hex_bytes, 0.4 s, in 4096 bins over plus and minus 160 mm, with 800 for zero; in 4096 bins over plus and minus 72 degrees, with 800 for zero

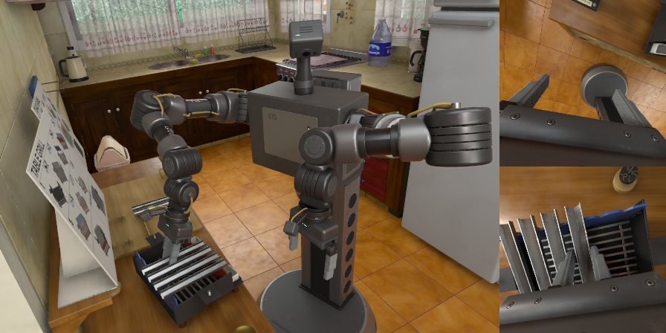R -283 669 774, -28 93 -23, -64 0 77, 28. L 97 581 639, -7 100 -1, -56 -3 83, 110. Base. Camera 785, -4 45 89, 100 8 0

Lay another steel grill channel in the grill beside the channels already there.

82B807796800800800A65800800800800800800000800800800
